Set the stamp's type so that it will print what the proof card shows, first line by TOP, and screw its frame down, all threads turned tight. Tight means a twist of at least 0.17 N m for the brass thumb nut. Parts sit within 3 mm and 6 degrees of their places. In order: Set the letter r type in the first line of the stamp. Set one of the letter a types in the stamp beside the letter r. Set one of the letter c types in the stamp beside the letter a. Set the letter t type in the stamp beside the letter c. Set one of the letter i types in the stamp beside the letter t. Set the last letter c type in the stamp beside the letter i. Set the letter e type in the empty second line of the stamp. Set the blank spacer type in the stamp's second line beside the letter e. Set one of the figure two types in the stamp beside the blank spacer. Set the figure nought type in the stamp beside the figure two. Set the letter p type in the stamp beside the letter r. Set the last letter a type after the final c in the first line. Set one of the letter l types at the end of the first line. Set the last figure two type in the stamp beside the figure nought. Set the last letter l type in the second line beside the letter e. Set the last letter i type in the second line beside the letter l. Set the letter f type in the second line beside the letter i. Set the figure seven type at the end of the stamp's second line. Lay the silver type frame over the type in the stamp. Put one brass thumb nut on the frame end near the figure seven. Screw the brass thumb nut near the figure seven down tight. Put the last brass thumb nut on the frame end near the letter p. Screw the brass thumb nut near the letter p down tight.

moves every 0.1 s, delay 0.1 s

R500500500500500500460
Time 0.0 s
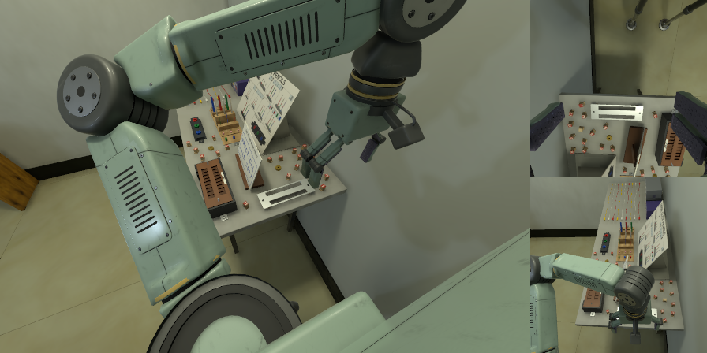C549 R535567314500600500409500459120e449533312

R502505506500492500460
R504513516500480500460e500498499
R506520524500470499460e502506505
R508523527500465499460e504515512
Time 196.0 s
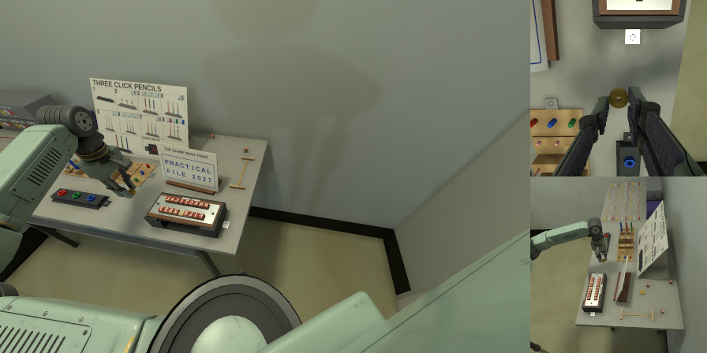C549 R392620342498600500480500402023e403571255

R549485480499504499500
R545490482499504499500
R532501487
R518511493500502498500
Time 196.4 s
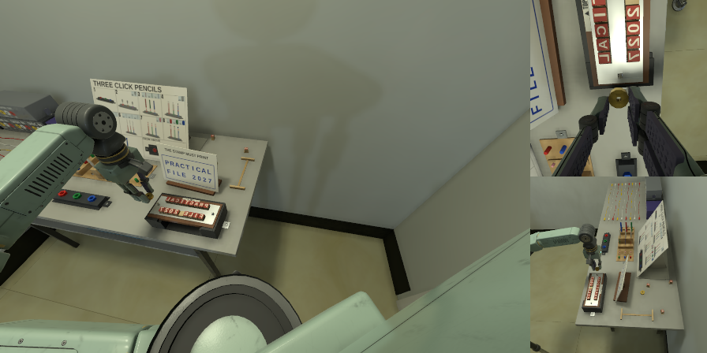C549 R411615334498600500474500404023e403569246

R507511498
hold
hold
hold
R500502500
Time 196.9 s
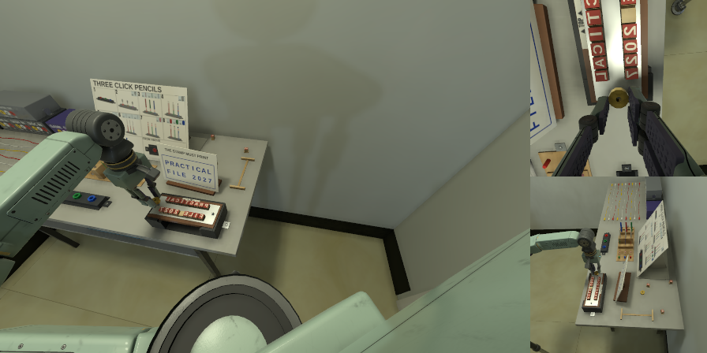C549 R414618333500600500473500404023e403571245

R500504500499500501500
hold
R500501500500500500500
hold
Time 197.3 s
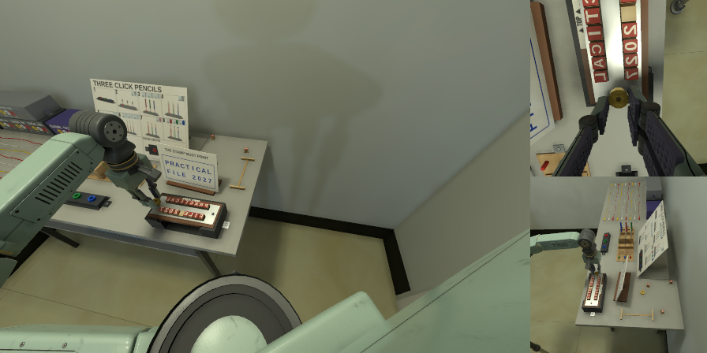C549 R414619333499600499473499404023e403571245

hold
R500501500
R500502500
R500503500
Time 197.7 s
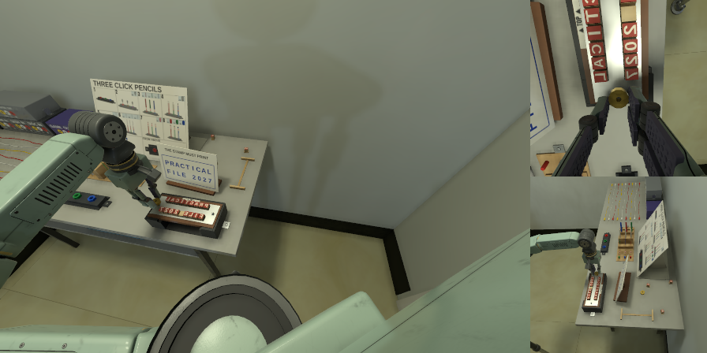C549 R414619333499600500473500404023e403571245

R500503500
hold
hold
hold
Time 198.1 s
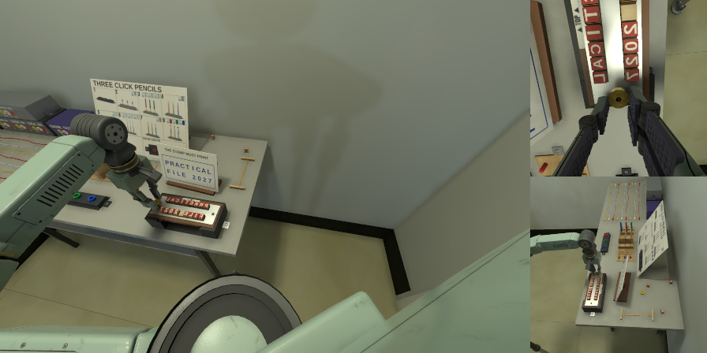C549 R414620333499600500473500404023e403572245

R500501500
R500503500500501500500
R500503501500506500500
R500503501500512500500
R501502501500519500500
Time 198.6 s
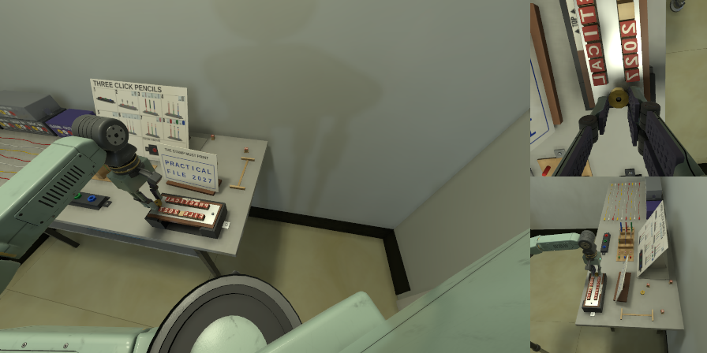C549 R414621333499600500467500406023e403572245

R501502501500525500500
R501502501500528500500
R501502501500527500500
R501502501500517500500
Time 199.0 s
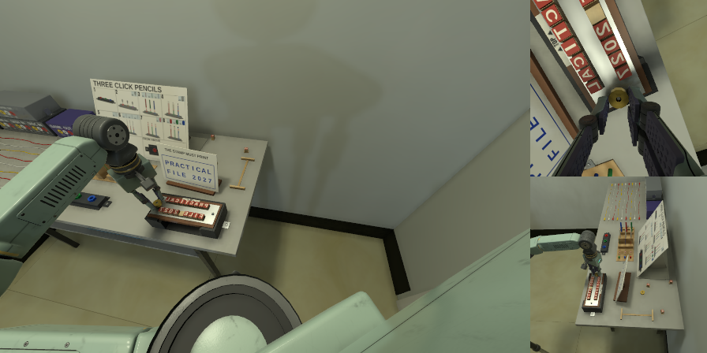C549 R414621334499600500436500423023e402573245

hold
hold
R500502500500501500510
R500502500500501500508
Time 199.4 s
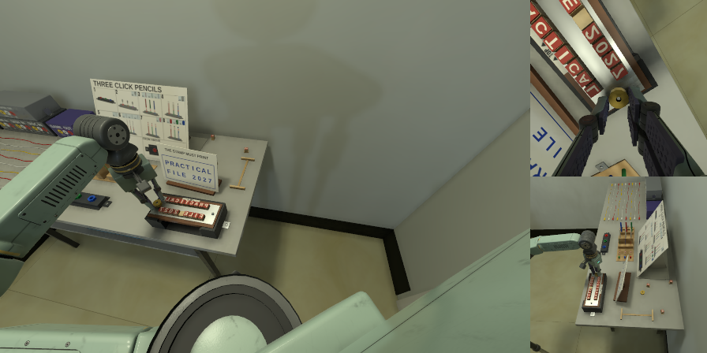C549 R414621334499600500429500430023e402573245

hold
hold
R501498500
R502491499500502499500
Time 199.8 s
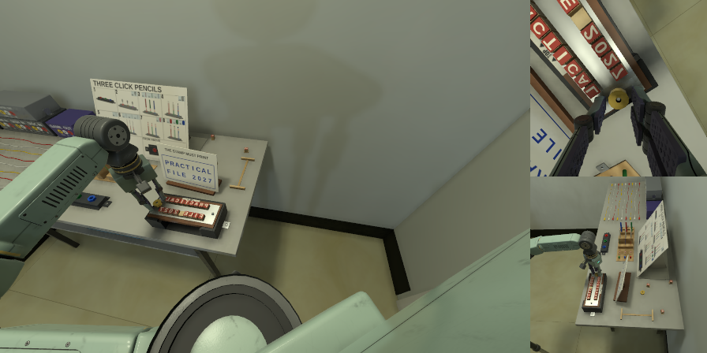C549 R414622334499600500428500431031e403573245

R504485498501507498539
R508489494503517494500
R514496490504526491500
R514502489505526491500
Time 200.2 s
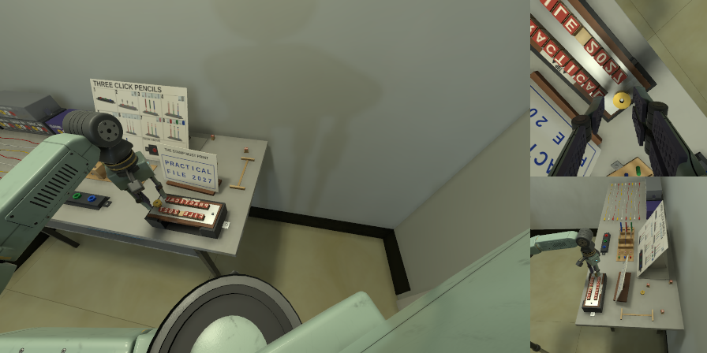C549 R417617332506600503417506444038e403573244

R511505492504521493500
R506509496502512496500
R502511499
R500508500
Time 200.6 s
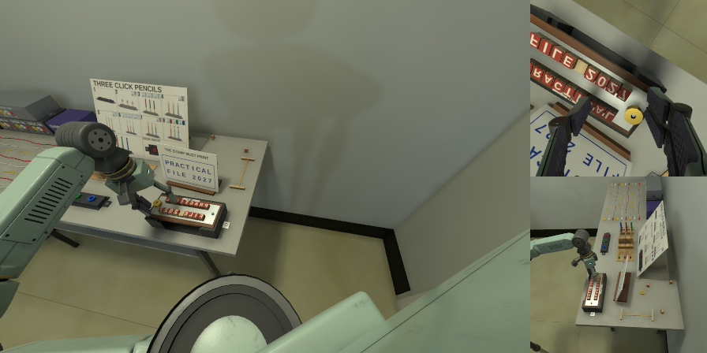C549 R421620329515599505407516468070e403580239

hold
hold
hold
R504500501501500500500
R508500504
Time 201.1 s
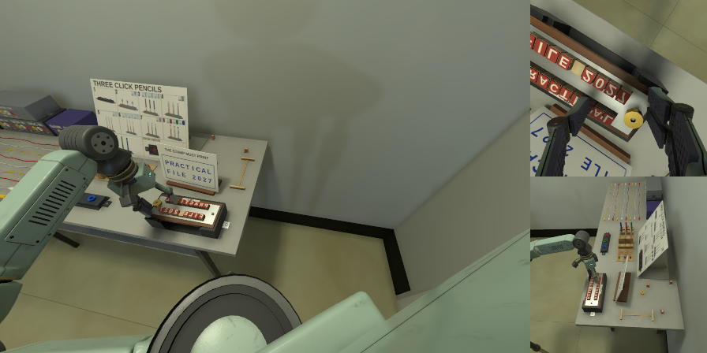C549 R421621329515599505407516467070e403581239

R504500511
R498500519
R495500524
R495500523
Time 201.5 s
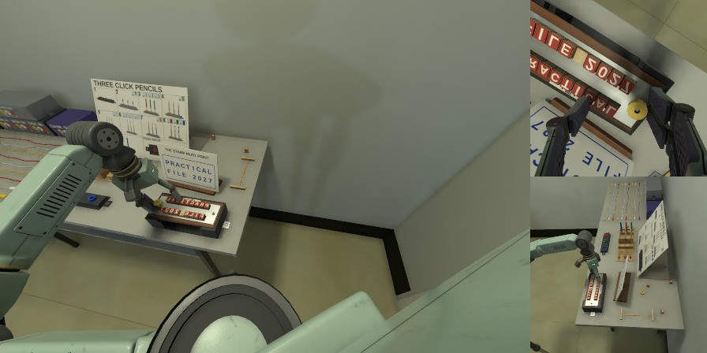C549 R421621334515599505407515467071e403580242

R493500514
R494500502
R501500482
R509500467
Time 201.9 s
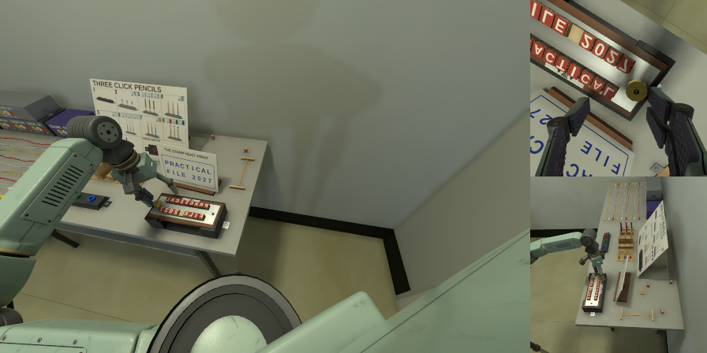C549 R418621338515599505407516468070e402580247

R513500476
R511500495
R504500511
R498500519
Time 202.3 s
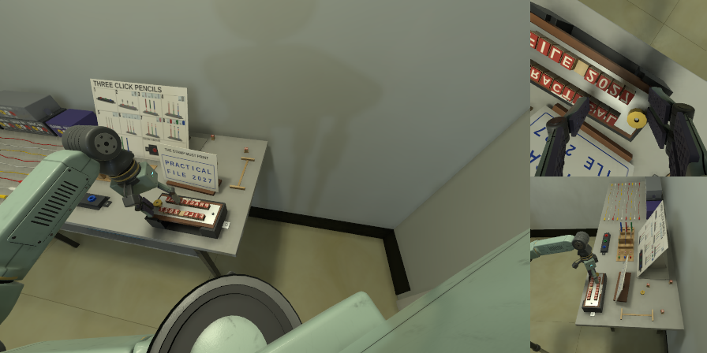C549 R422621330514599506407515467071e403581239

R496500524
R495500523
R494500514
R494500502
